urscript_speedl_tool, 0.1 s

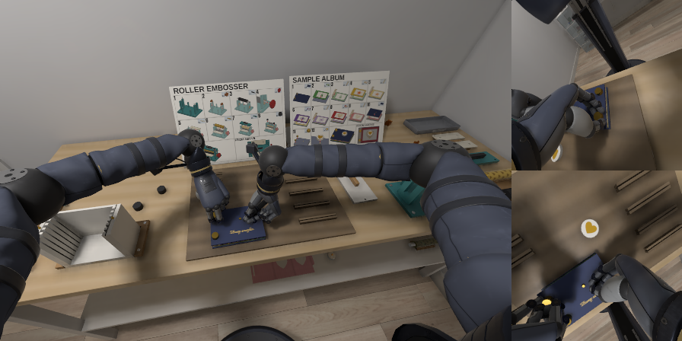R -22 526 317, -63 70 -35, 61 71 34, 0, tips 16 42 124, 24 52 125, 5 47 122, -10 41 60, -21 40 55. L -128 526 327, 1 100 0, -52 0 85, 11, tips 15 -33 124, 24 -56 125, 6 -61 126, -11 -43 56, -22 -42 51. Base. Head -10 46. Camera 575, 0 72 70, 100 0 0

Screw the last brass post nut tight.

speedl(in_tool([0.000, 0.000, 0.000, 0.00, 0.00, 0.00]), a=5) # right
rq_move(255) # right
set_thumb([0.000, 0.000, 0.000]) # right
set_index([0.000, 0.000, 0.000]) # right
set_middle([0.000, 0.000, 0.000]) # right
set_ring([0.000, 0.000, 0.000]) # right
set_little([0.000, 0.000, 0.000]) # right
speedl(in_tool([0.001, 0.004, 0.002, 0.00, -0.01, 2.21]), a=5) # left
rq_move(255) # left
set_thumb([0.000, 0.000, 0.000]) # left
set_index([0.000, 0.000, 0.000]) # left
set_middle([0.000, 0.000, 0.000]) # left
set_ring([0.000, 0.000, 0.000]) # left
set_little([0.000, 0.000, 0.000]) # left
set_base([0.000, 0.000, 0.00])
set_head([0.00, 0.00])
